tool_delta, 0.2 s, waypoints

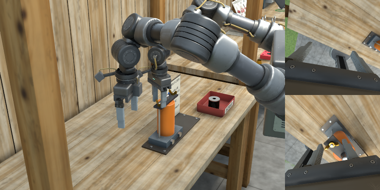R 54 691 1381, 0 100 0, -47 0 88, 54. L -57 575 1055, 0 100 0, 31 0 95, 110. Base. Camera 905, -1 43 90, 100 2 0

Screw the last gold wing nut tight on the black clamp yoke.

R500500490500500500500 L499500500 B500500500
